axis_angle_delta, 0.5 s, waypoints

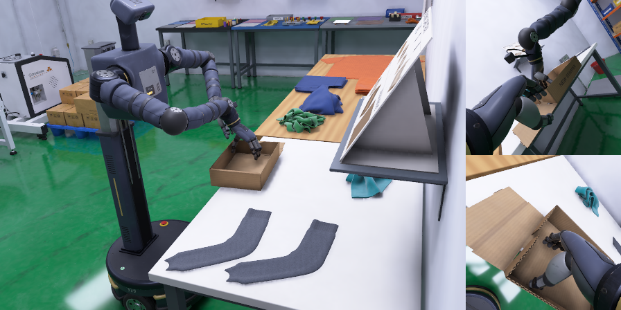R 500 47 833, -17 -2 -99, 98 14 -17, 88, tips 15 -4 124, 21 98 125, 4 98 125, -13 99 122, -27 99 105. L 379 155 863, 43 -48 -77, -51 57 -64, 42, tips 15 -18 124, 21 -75 125, 3 -75 125, -12 -76 122, -28 -78 109. Base. Camera 1114 -1431 1575, -37 82 -42, 92 38 -8

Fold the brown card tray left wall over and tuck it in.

right position: -0.5 0.0 0.1; rotation: -0.70 0.70 -0.14 0.1; gripper: 6.6; thumb: 0.0 1.2 0.0; index: 0.0 -1.2 0.0; middle: 0.0 -1.2 0.0; ring: 0.0 -1.1 0.0; little: 0.0 -0.9 0.4
left position: 0.1 0.0 -0.1; rotation: 0.07 0.58 0.81 0.3; gripper: 4.2; thumb: 0.0 0.0 0.0; index: 0.0 0.0 0.0; middle: 0.1 0.1 0.0; little: 0.0 0.0 0.0
base: 0.0 0.0 0.0
